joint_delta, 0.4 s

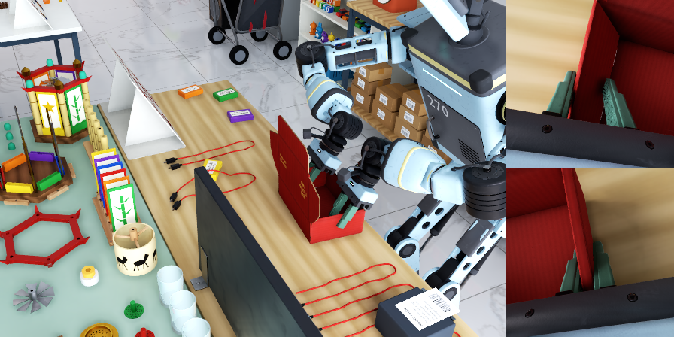R joints 104 28 -102 115 38 -82 97, 507 -88 26, 55 -2 -83, -3 -100 1, 10. L joints 112 35 -103 117 51 -75 89, 511 124 54, 46 -1 -89, -2 -100 1, 35. Torso joints 408. Base. Camera 1136 1113 987, -30 -77 -56, -94 35 1

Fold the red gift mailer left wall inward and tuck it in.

R498498497501491503502499 L492499496499481505509498 B500500500
